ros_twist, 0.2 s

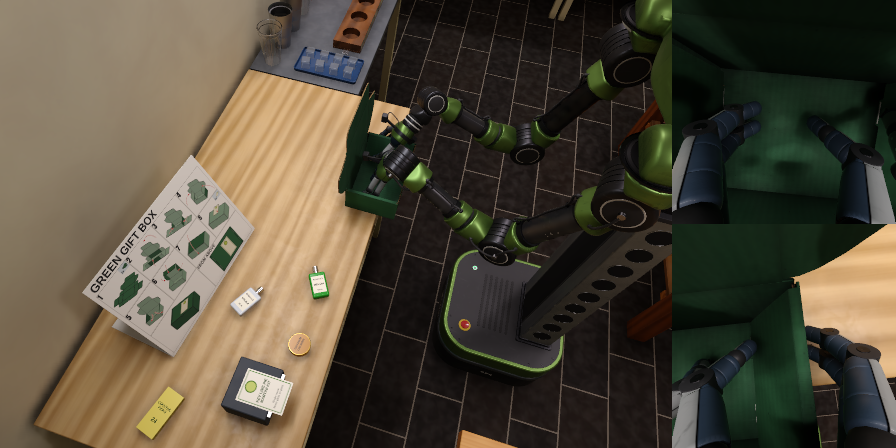R 636 -91 899, 54 -3 -84, -3 -100 2, 50, tips 0 -39 146, 12 28 146, -12 28 146. L 622 49 882, 36 5 -93, 0 -100 -5, 50, tips 0 34 146, 12 -33 147, -12 -33 147. Base. Camera 492 935 2089, 14 -51 -85, -95 -30 3

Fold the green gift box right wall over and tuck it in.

right_twist: {linear: {x: 0.025, y: -0.013, z: -0.027}, angular: {x: -0.11, y: 0.03, z: -0.10}}
right_gripper: {position: 0.044}
right_thumb: {thumb_x: 0.000, thumb_y: 0.000, thumb_z: 0.000}
right_index: {index_x: 0.000, index_y: -0.014, index_z: 0.000}
right_middle: {middle_x: 0.000, middle_y: -0.014, middle_z: 0.000}
left_twist: {linear: {x: -0.001, y: 0.000, z: -0.003}, angular: {x: 0.02, y: 0.00, z: 0.00}}
left_gripper: {position: 0.067}
left_thumb: {thumb_x: 0.000, thumb_y: 0.000, thumb_z: 0.000}
left_index: {index_x: 0.000, index_y: 0.000, index_z: 0.000}
left_middle: {middle_x: 0.000, middle_y: 0.000, middle_z: 0.000}
cmd_vel: {linear: {x: 0.000, y: 0.000}, angular: {z: 0.00}}
